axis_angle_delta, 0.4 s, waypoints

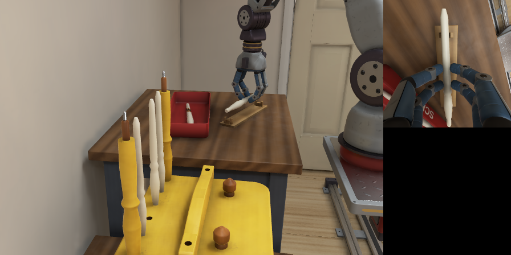R 617 -339 819, 0 1 -100, -90 44 0, 10, tips 18 -14 145, 18 12 145, -18 14 145, -18 -14 145. Base. Camera 619 913 1191, 14 -92 -36, -99 -15 0

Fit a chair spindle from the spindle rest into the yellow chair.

position: 7.6 6.8 3.7; rotation: -0.43 -0.74 0.51 27.2; gripper: 0.0; thumb: 0.0 1.0 -0.4; index: 0.0 -1.6 -0.7; middle: 0.0 -1.7 -0.7; ring: 0.0 1.7 -0.7
base: 0.0 0.0 0.0
